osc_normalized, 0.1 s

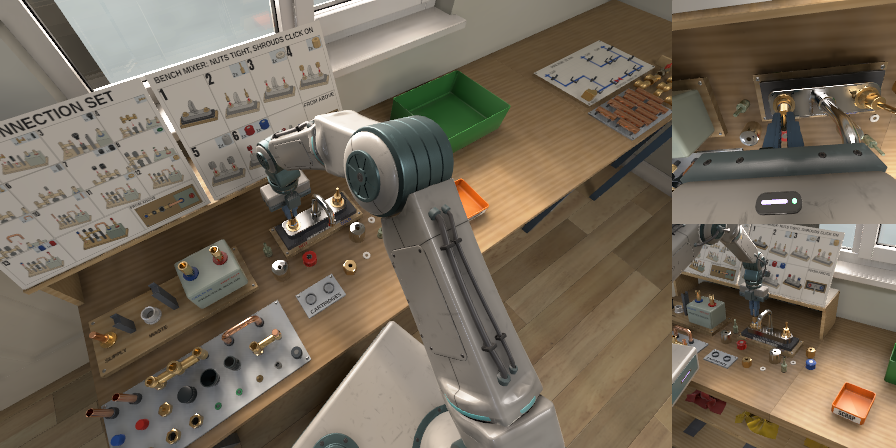R 242 590 117, 0 1 -100, 96 -28 0, 7. Base. Head 41 58. Camera -25 196 797, 40 35 -85, 66 -75 0

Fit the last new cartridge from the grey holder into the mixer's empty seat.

[0.001, -0.002, -0.013, 0.000, 0.000, 0.000, 1.00, 0.000, 0.000, 0.000, 0.000, 0.000]
